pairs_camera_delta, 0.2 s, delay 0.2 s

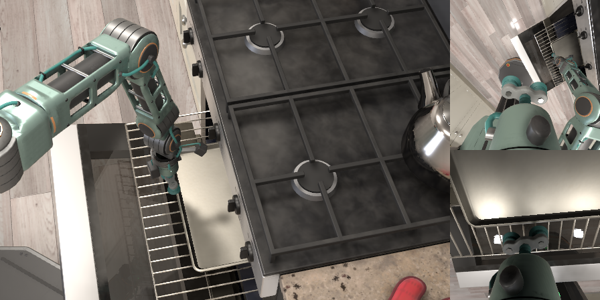R -136 80 1802, 4 58 81, 38 74 -55, 40. L -366 -374 1412, -2 58 81, 87 41 -27, 40. Camera 2116, 2 -58 -81

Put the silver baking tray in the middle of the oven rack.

R: position x=-63 y=+0 z=-24 rotation rx=-0.3 ry=-0.1 rz=+0.1 | L: position x=-1 y=+0 z=+0 rotation rx=+0.0 ry=+0.1 rz=+0.0
